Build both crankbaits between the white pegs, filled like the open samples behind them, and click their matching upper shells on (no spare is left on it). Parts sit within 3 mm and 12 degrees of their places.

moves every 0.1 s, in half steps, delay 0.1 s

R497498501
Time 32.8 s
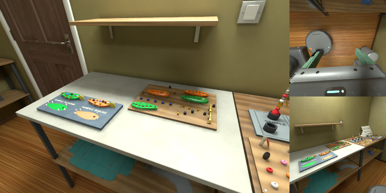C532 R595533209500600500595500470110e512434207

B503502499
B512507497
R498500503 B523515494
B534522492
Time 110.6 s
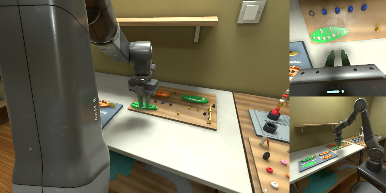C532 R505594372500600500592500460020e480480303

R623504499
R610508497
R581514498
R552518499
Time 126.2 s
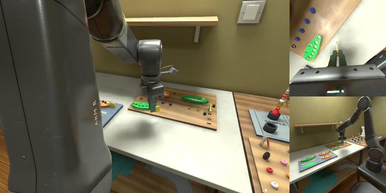C532 R499591364501600499527499404007e475476294

R373496511501558503500
R373498511502556501500
R371498512502556501500
R372498513501554503500
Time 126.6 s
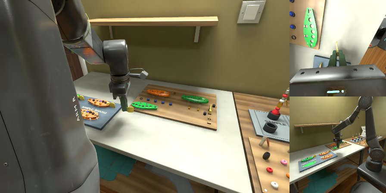C532 R471590366501600500484500401007e466476293

R381502513501544503500
R395508510499530502500
R420514507499516502500
R448518503
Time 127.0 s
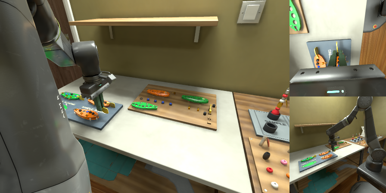C532 R448592368500600499461499408007e458478296

R475514503
R492508502502500501500
hold
hold
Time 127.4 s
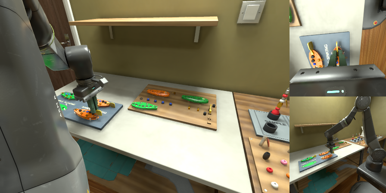C532 R444594369500600500460500408007e456478297

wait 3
R504500498
R506500499
hold
hold
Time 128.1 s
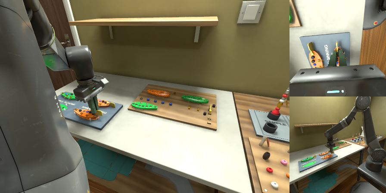C532 R445595369500600500460500408007e456478297

hold
R501506498
R501514498
R501514498
R501510498
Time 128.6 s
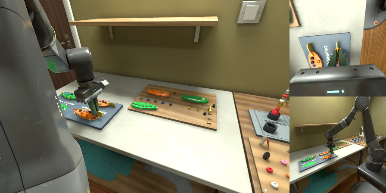C532 R445597369500600500460500408007e456479299

R501508498
R501508498
hold
hold
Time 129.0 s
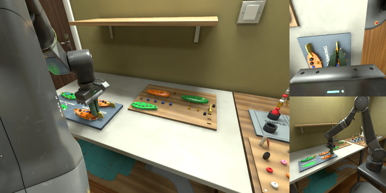C532 R445598369500600500460500408007e455479299

hold
hold
R501502498
R499502497
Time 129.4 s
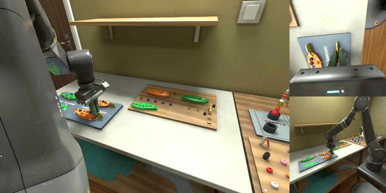C532 R445598369500600500460500408007e455479299

hold
hold
R501500498
R503500499
R503502499
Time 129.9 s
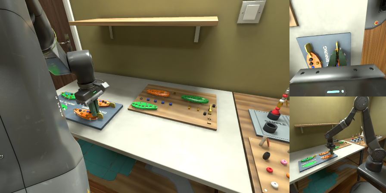C532 R445598369500600500460500408007e455480300

hold
hold
hold
R501502498
R501504498500500500510
